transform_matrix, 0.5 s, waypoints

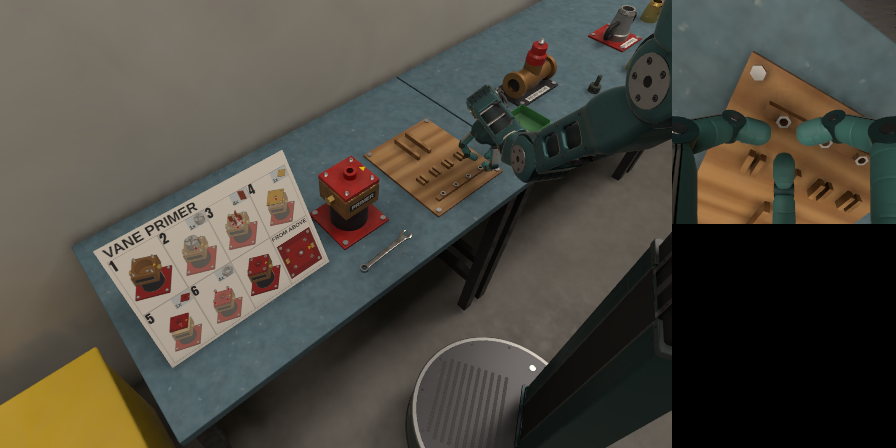R 261 -440 38, 0 0 -100, 51 86 0, 24, tips 0 -21 137, 18 10 136, -18 10 136. Base. Camera 288 567 950, 23 -57 -78, -93 -35 -2
matrix: -0.862 0.507 0.005 0.261 0.507 0.862 0.000 -0.440 -0.004 0.002 -1.000 0.038; gripper: 0.024; thumb: 0.000 -0.021 0.137; index: 0.018 0.010 0.136; middle: -0.018 0.010 0.136
base: 0.000 0.000 0.000

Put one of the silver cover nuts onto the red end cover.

matrix: -0.862 0.507 -0.004 0.261 0.507 0.862 -0.001 -0.439 0.003 -0.003 -1.000 0.013; gripper: 0.015; thumb: 0.000 -0.013 0.137; index: 0.013 0.007 0.136; middle: -0.013 0.008 0.136
